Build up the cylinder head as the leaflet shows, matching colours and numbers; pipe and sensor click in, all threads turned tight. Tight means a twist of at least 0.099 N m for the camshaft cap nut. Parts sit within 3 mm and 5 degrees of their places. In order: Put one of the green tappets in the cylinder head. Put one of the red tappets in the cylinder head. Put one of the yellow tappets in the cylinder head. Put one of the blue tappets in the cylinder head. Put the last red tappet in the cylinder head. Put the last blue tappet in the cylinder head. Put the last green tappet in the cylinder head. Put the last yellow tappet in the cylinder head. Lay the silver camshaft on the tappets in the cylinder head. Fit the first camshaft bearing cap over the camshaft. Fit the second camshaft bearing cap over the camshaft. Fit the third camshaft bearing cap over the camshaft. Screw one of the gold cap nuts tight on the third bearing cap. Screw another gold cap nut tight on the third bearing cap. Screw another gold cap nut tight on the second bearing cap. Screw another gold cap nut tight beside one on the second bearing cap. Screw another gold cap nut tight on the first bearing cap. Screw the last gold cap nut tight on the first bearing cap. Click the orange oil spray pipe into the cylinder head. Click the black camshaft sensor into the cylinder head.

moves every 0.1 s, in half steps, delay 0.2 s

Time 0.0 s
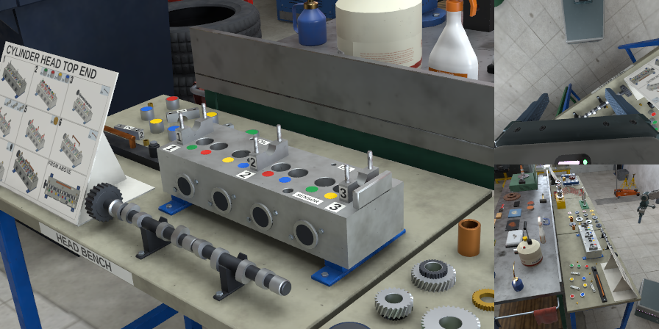C525 R395596498500600500481500598110e313506506

hold
R500494500
R500480500e500482500
R500464500e500464500
R500458500e500454500
R500464500e503458500
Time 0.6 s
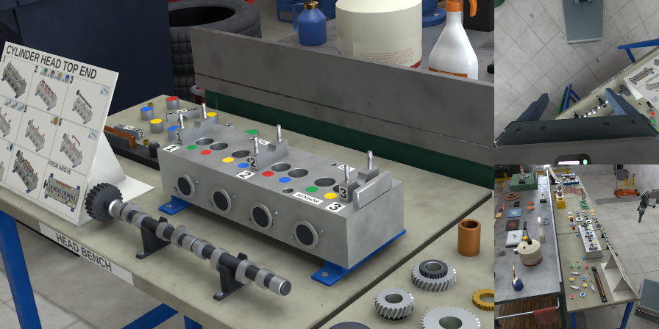C525 R395593498500600500481500598110e313505506

R500474500e503472500
R500490500
hold
hold
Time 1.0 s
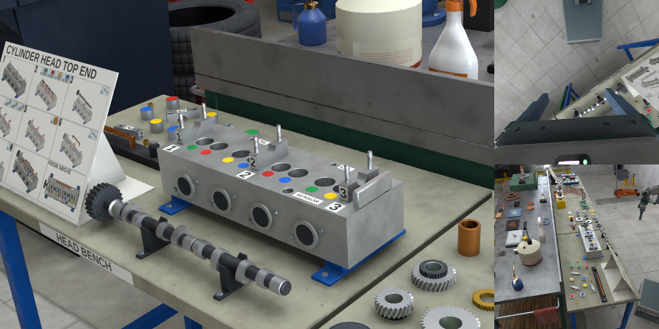C525 R395587498500600500481500598110e313496506

hold
hold
B506500509
B518500525
B532501545
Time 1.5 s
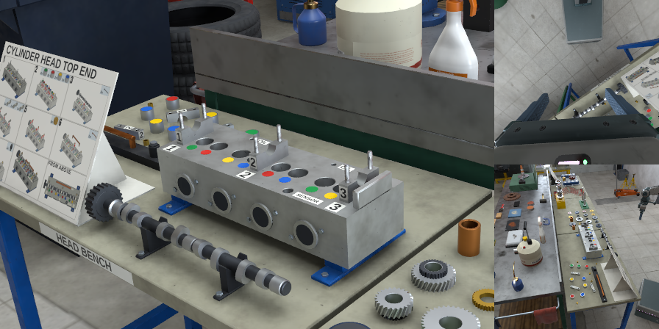C525 R395586498500600500481500598110e313496506

R507502504 B543502559
B548503566
R500500503 B547503564
B541502557
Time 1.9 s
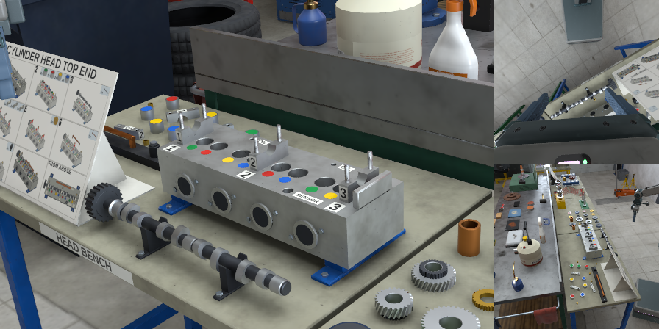C525 R409586517500600500468500595110e324496512

B532502543
B519501525
R497498497 B509501510
R497498494 B510500505
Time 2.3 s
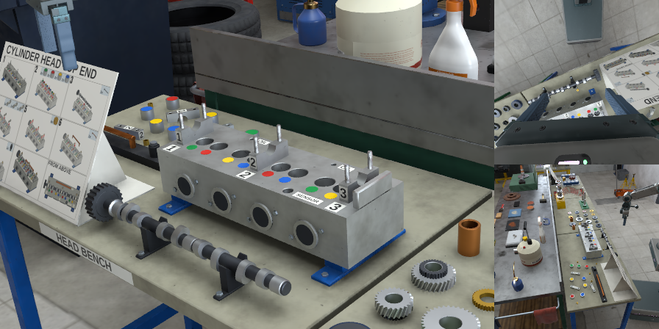C525 R421587541499600500454500589110e339496524

B517501510
B518501512
hold
hold
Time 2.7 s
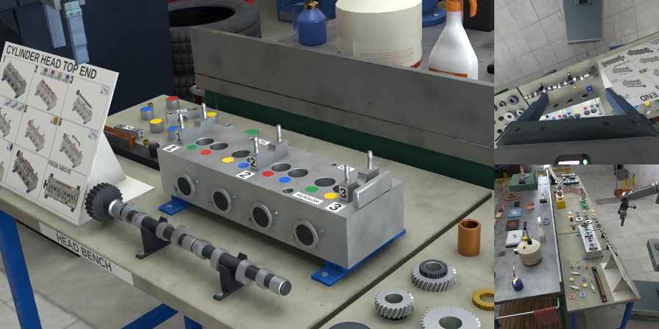C525 R424586546500600500452500587110e343496528

hold
hold
hold
hold
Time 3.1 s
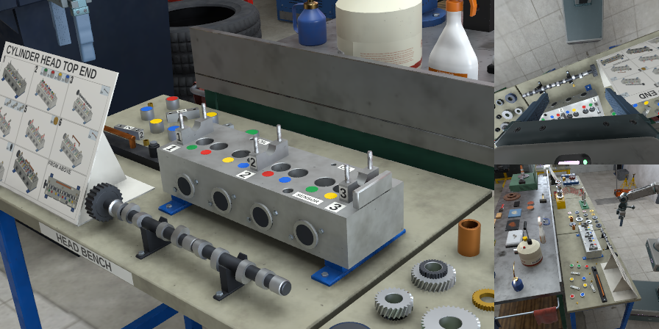C525 R425586547500600500451500587110e345496529

hold
hold
B500500500
B506500504
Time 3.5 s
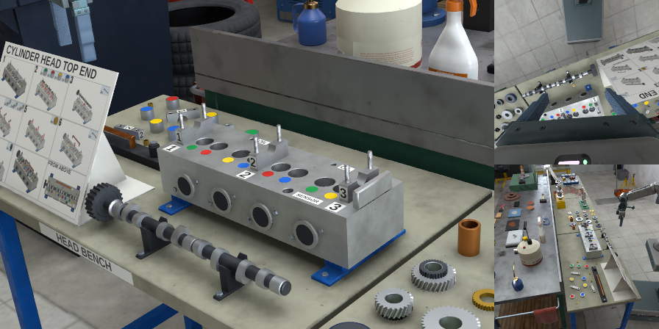C525 R425586547500600500451500587110e345496529

B517500512
B532501522
B545501529
B555501534
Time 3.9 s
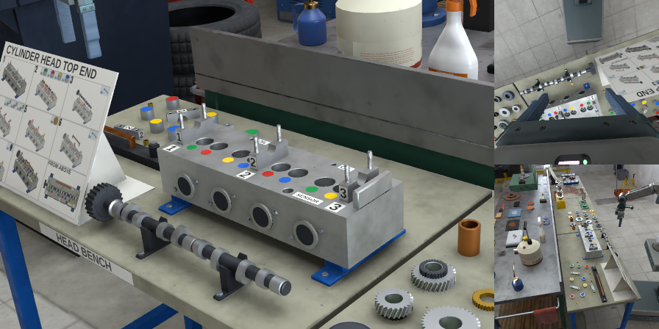C525 R428586552500600500449500586110e347496531

B560502539
R500500503 B563502543
B562502543
B557502539
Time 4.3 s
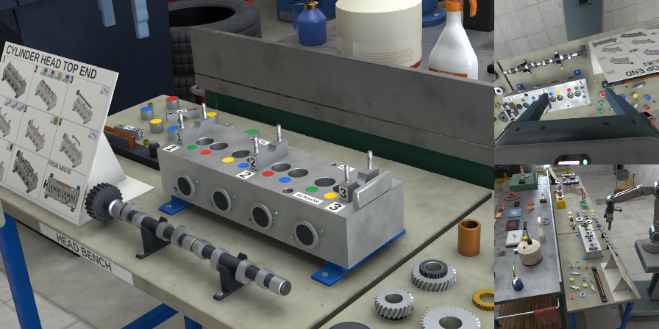C525 R443587577500600500440500580110e364496546

B548501535
B537501526
B523500515
R499498496 B509500507
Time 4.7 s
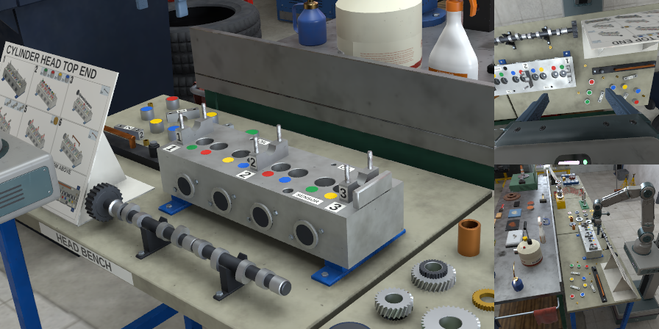C525 R455587604500600500432500573110e380496565

hold
R499498496
hold
hold
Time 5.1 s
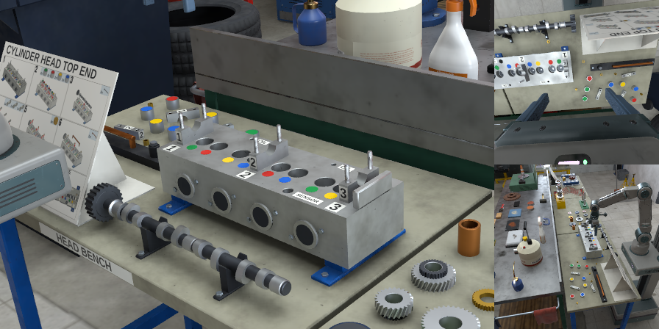C525 R456586608500600500430500572110e384496570

hold
hold
hold
hold
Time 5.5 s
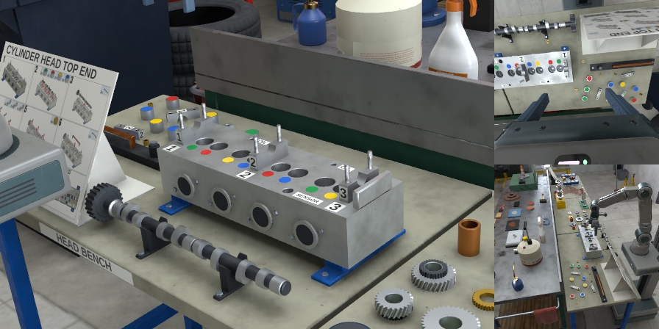C525 R456586608500600500430500572110e384496569

hold
R472496494500496500460
R439494489500492500460
R413490484500488500460
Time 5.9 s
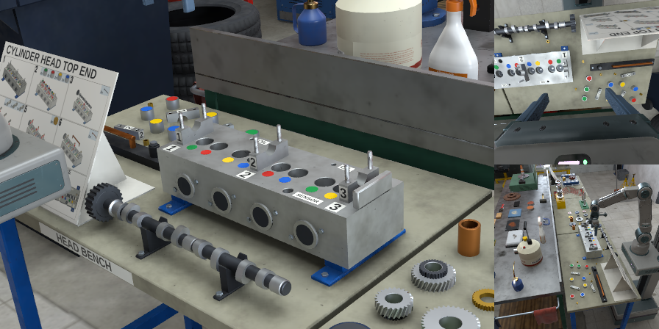C525 R456586608500600500430500571110e384496570

R403490479500486500480
R400490479500486500500
R397490479500486500500
R397490479499486501500
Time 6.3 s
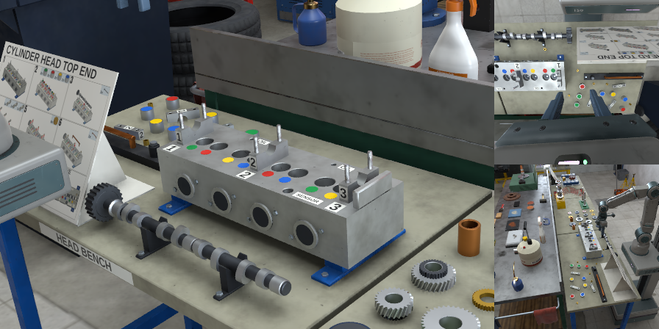C525 R438585605500600500424500565051e371494562

R399490480499488501500
R399490480500488500500
R401490480500486500500
R414492482499488501500
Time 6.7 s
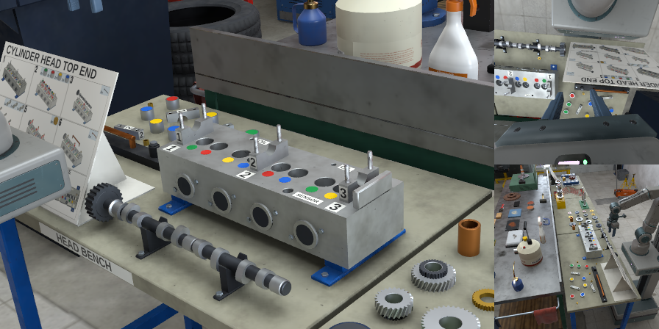C525 R417583602500600500418500557051e354496550

R432494487500490503500
R462496492
hold
R500500500
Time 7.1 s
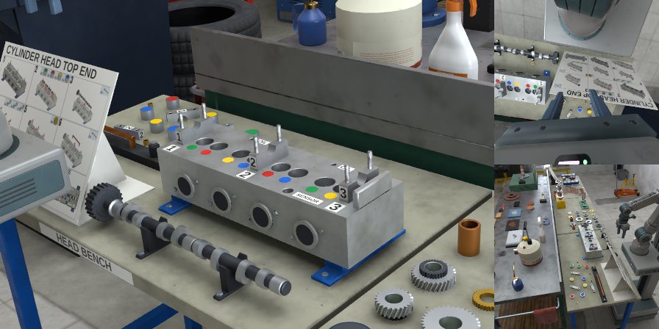C525 R400581599500600500414500550051e341501538

hold
hold
hold
hold
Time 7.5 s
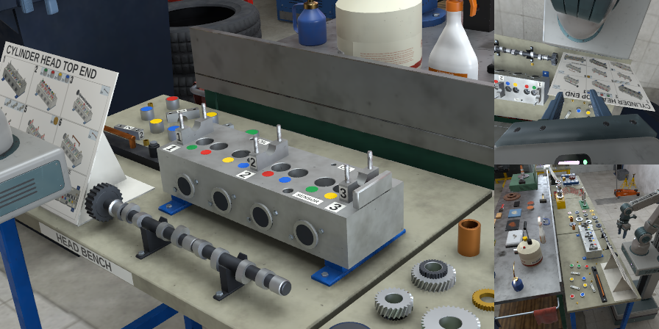C525 R399581598500600500414500550051e339502537

B501500500
B508500500
B518500500
B523500500
B517500499
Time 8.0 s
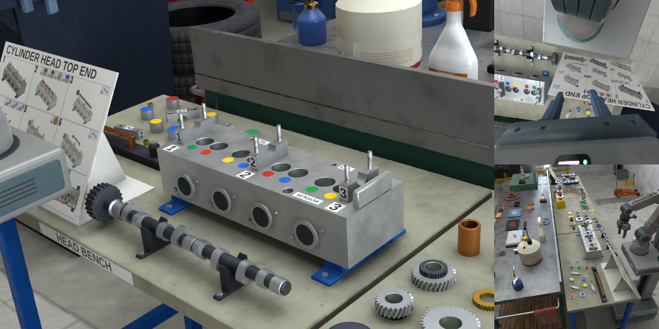C525 R400581599500600500414500550051e340502538

hold
hold
hold
hold
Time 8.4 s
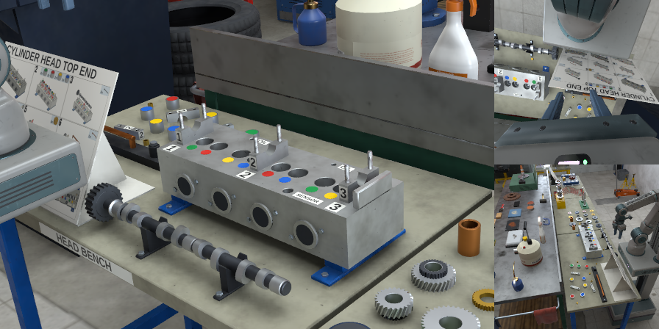C525 R405581604499600500414500550051e345502543

hold
hold
hold
hold
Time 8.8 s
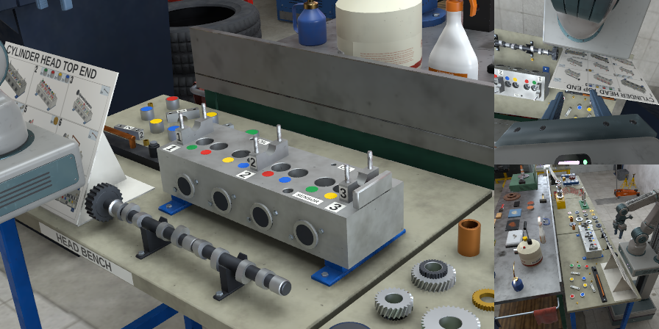C525 R405581604500600500414500551051e345502542

R519506512500508500500
R542514524500518500500
R563536537500524500500
R571558543500528500500
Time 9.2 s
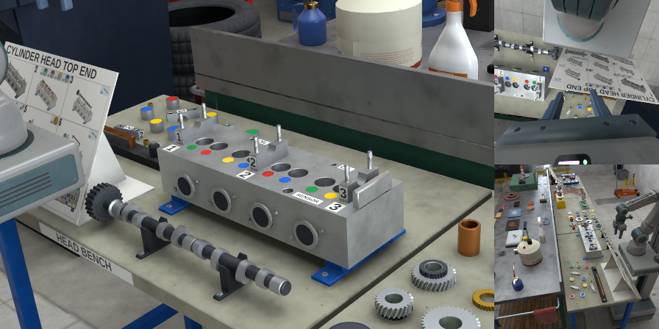C525 R406581604500600500415500552051e346501544

R571572543500528500500
R571578543500528500500
R570578541501528499500
R570580541501528499500
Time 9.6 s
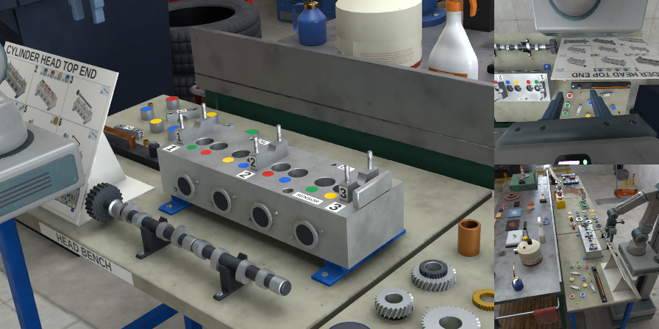C525 R418590611499600500424500566051e362495558

R567580541501528499500
R565582540501526499500
R565582540501526499500
R567582539501526499500
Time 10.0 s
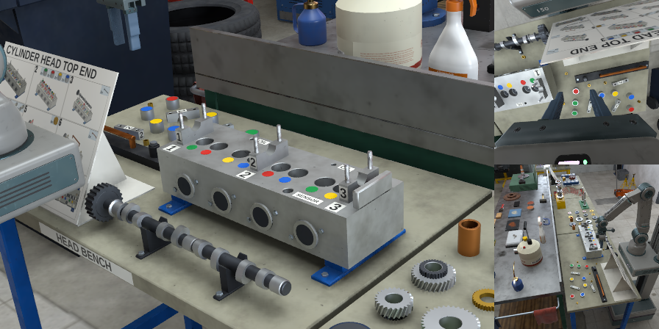C525 R434609620499600500441500581051e383495574

R565584540501526499500
R564584538501526499500
R561586538500526500500
R560586537500526500500
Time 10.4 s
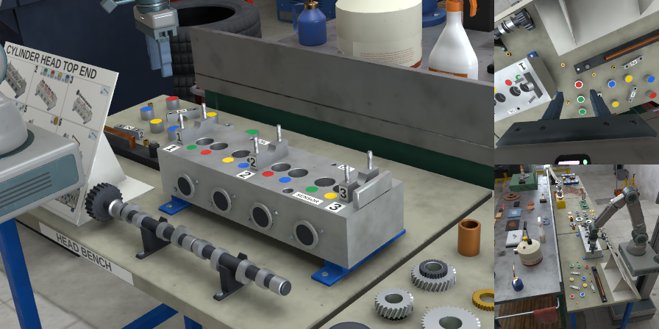C525 R448626628499600500457500590051e404502588

R560586537501526499500
R558586535501524499500
R557588534501522499500
R553590533501520499500
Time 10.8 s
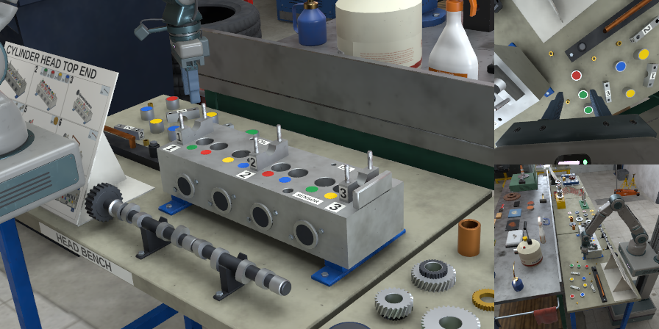C525 R461644635499600500475500597051e420515602

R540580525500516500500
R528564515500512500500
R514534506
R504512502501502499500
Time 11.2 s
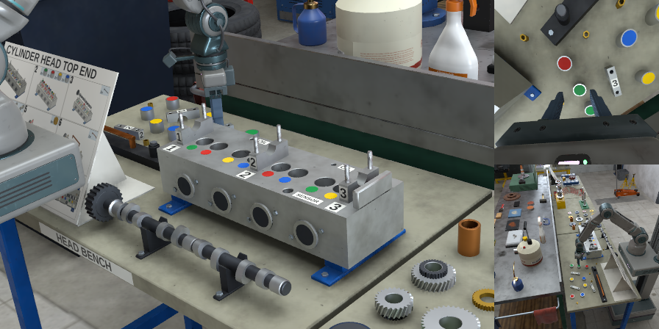C525 R472662641499600500489500599051e432531612

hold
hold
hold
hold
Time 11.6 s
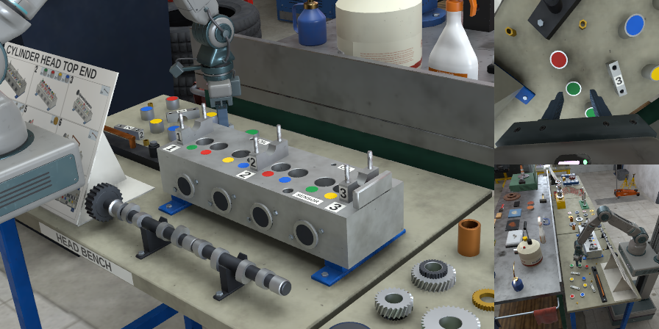C525 R473667642500600500492500600051e434535613

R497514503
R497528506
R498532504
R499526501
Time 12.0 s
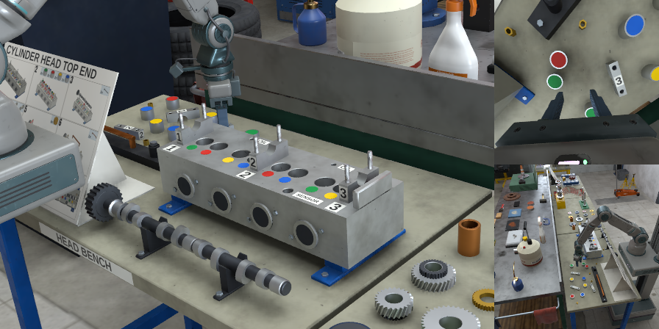C525 R473668642500600500492500600051e434535614

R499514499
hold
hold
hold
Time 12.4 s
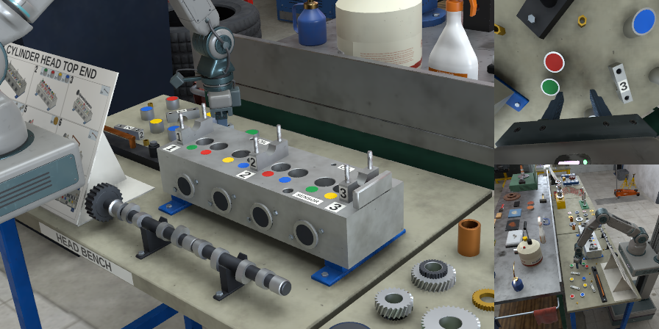C525 R473673643500600500492500600051e436539616

hold
R500486500
R500472500
R500466500
R499472499
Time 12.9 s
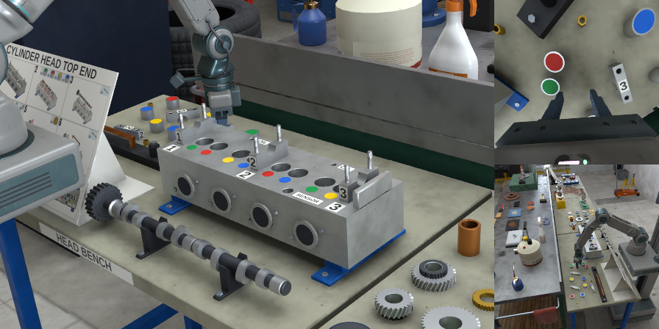C525 R473672643500600500492500600051e436538615

R500482500
hold
hold
hold
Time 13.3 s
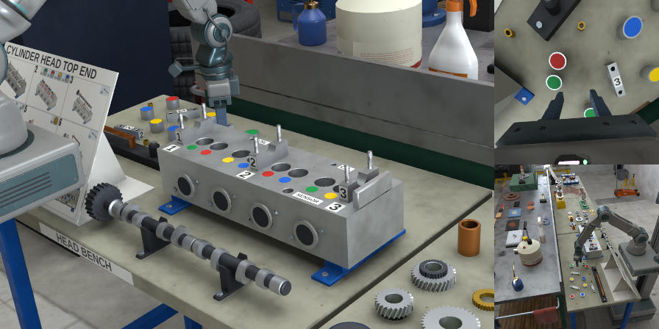C525 R473666643500600500492500600051e434534614

hold
R495486486500524500500
R489476471500548500500
R484480457500568500500
R483496453500578500500
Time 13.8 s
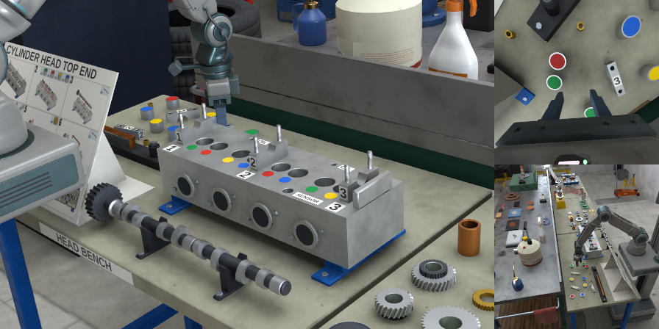C525 R473666642500600500498500600051e433533614

R484514457499570501500
R488522467500554500500
R493518481499530499500
hold
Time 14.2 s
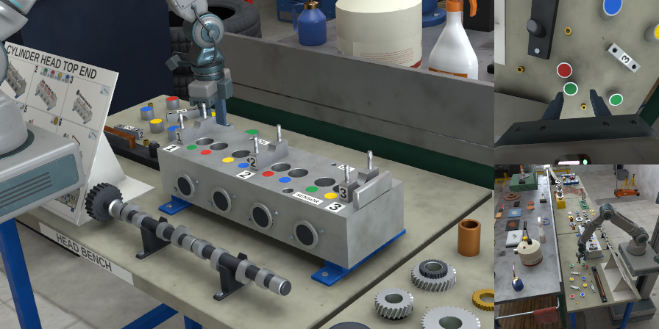C525 R470663634500600500542500591051e429529613

hold
hold
hold
R500518500501500501500
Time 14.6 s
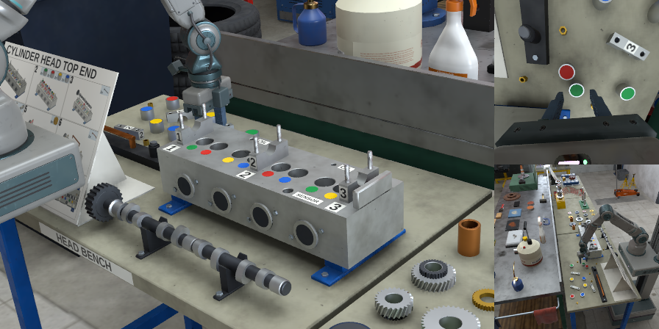C525 R468666631501600500558500582051e429530615

R499534501
R500536500500500503500
R500526500
R500514500
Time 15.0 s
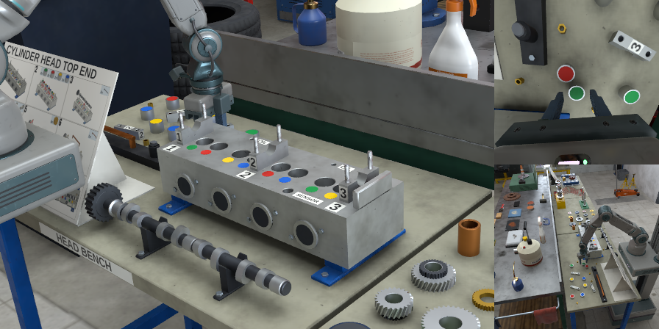C525 R468671631500600500558500582051e431533615

hold
hold
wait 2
R500500500500500500478
hold
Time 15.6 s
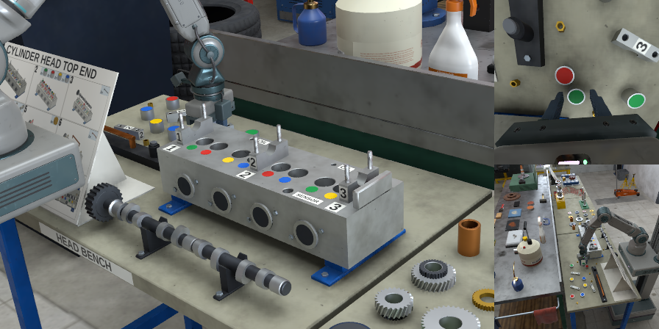C525 R468673631499600500558501582051e433535616

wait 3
R500500500500500500494
hold
hold
R499470499
R500436497
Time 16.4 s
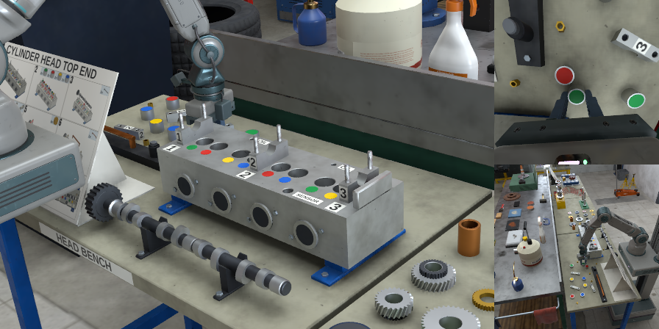C525 R468673631499600500558501582032e433535616

R500410492
R500400486
R501396480500502500500
R499396473500504500500
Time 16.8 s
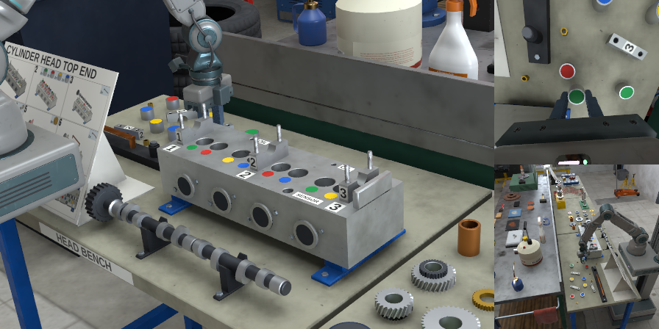C525 R468662630499600500558500582032e428527613

R500400465500506500500
R501404455500506500500
R501410443500506500500
R500418434497508500500
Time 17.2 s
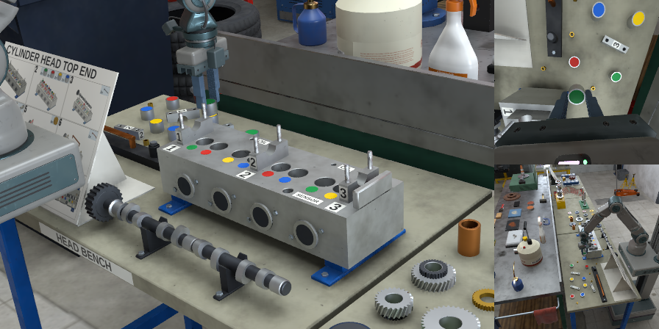C525 R468641625500600501560500580032e416514604

R499434421499510501500
R499454412500510500500
R500490407500512500500
R498526411500512500500
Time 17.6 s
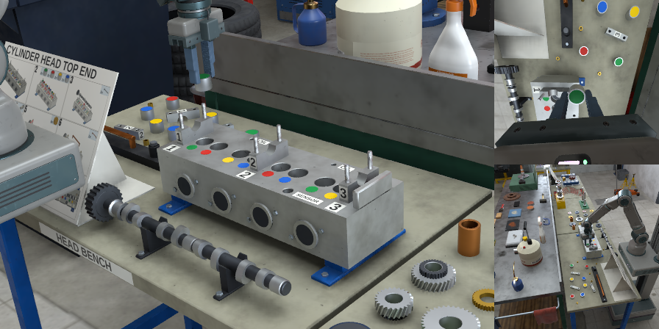C525 R468625614500600500564500577032e407505592

R500564434500508500500
R501584458499504499500
R501580480499502499500
R500562492500502500500
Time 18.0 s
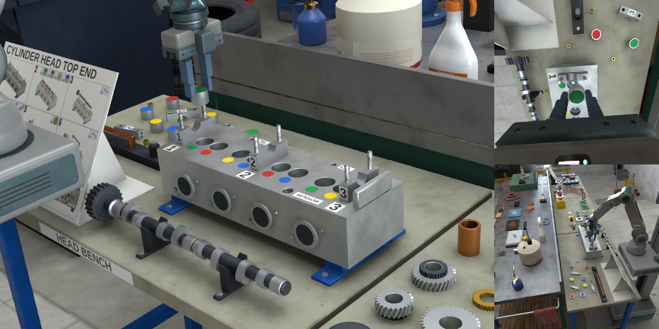C525 R467628594500600501570499571032e408504586

R500534497
hold
hold
hold
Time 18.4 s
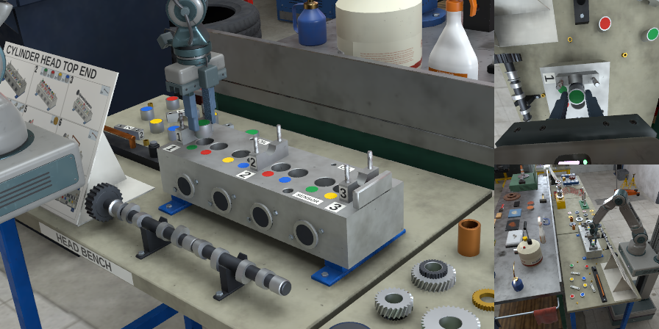C525 R467641591500600501571500570032e418509589

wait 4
R500500500
hold
hold
R500508500
R500516500499500501500
R500520500
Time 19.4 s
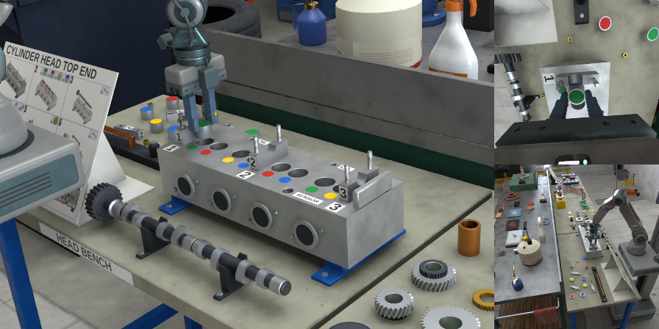C525 R467641591500600501571499571032e418509589

R501518501
R500522500
R500526500
R501520499
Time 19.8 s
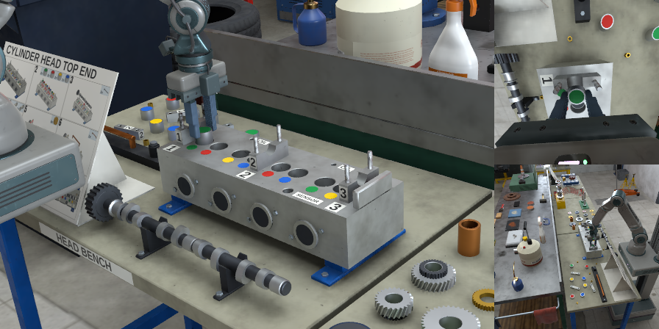C525 R467645591499600500571500571032e421511590

hold
R500500500
hold
R500500500499500499518
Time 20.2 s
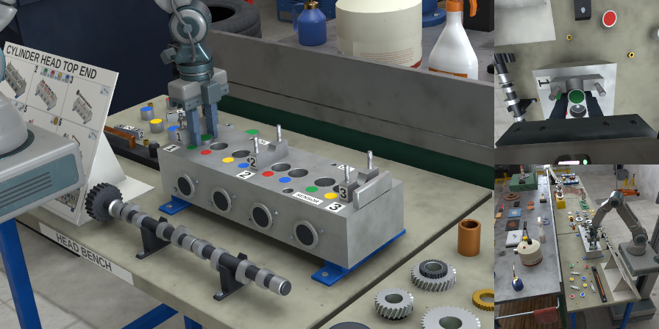C525 R467648591499600500571500571032e424513590

hold
hold
R500500500
hold
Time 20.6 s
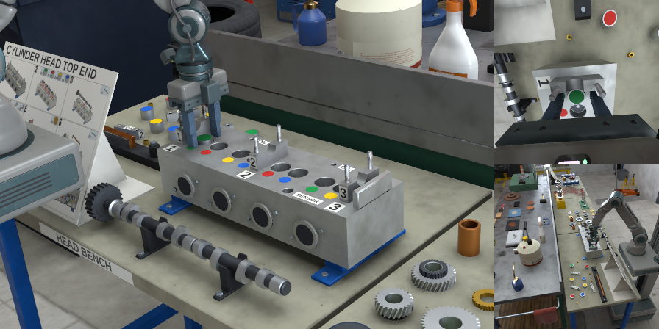C525 R467648591500600499571500571050e423513591

hold
R500472500
R499442501e458468482
R497416508500498500500
R492412521500492500500
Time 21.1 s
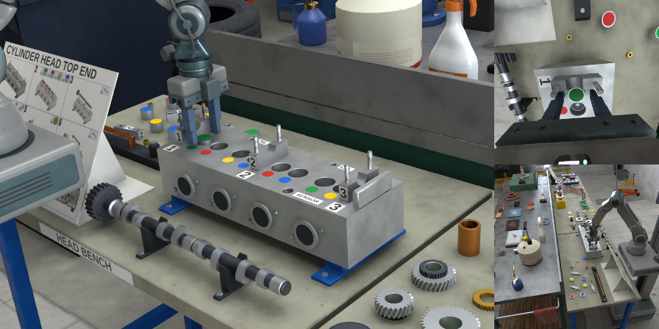C525 R467645591500600499571500570050e422512591

R487438551500482500500
R480476577500472500500
R476518589499468501500
R478546587499470501500
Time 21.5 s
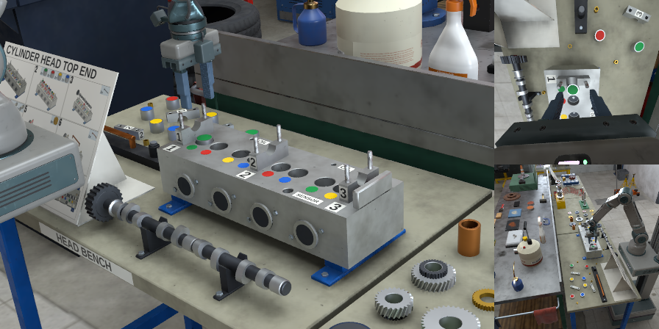C525 R465630598501600500564500576050e409504587

R480562580501472501500
R481568576503474500500
R481574570501476499500
R483580566500476500500
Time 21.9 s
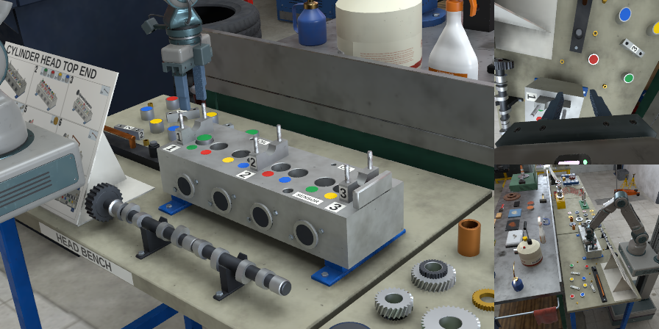C525 R461640616500600499546501589050e412508596

R484584559500478500500
R486582552500482500500
R489572538501488499500
R494558522503492500500
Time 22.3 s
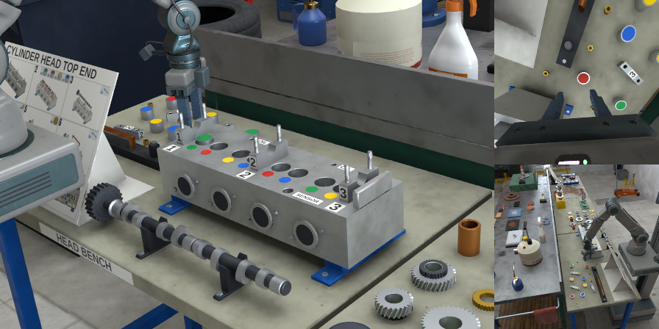C525 R458657629500600499531501595050e420519609

R497532508
R500510503
hold
R500500500
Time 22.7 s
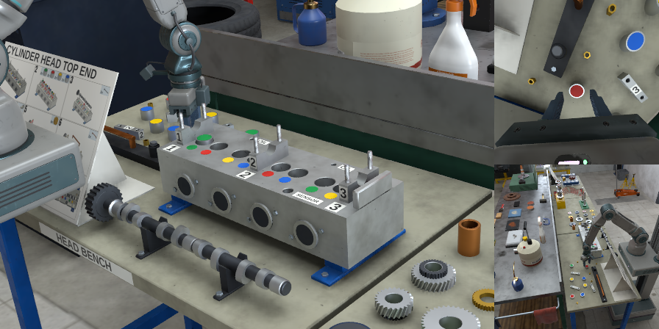C525 R457667634500600500526500597050e426527615

hold
hold
hold
R500514497
R500530497499500499500
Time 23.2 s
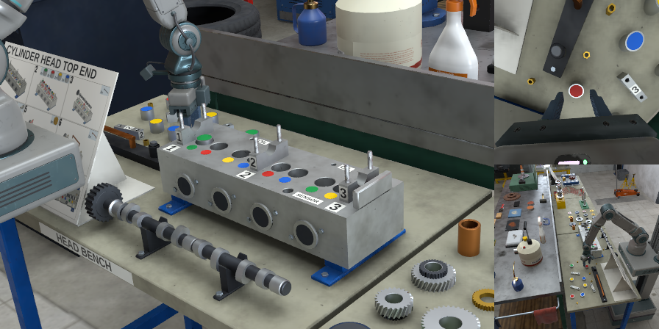C525 R457667634500600500526500596050e426528615

R501534499
R501526501
R500514500
hold
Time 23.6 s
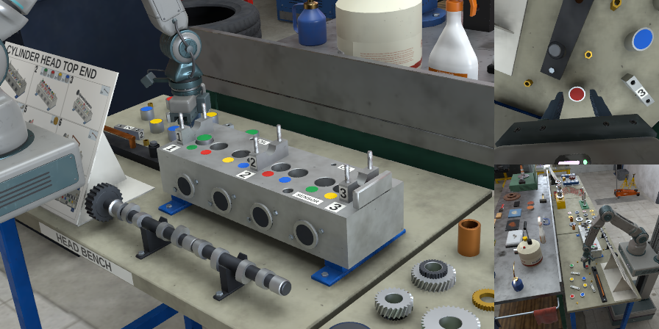C525 R457671634500600499526501596050e428531617

hold
R499500499
hold
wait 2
R500500500500500500478
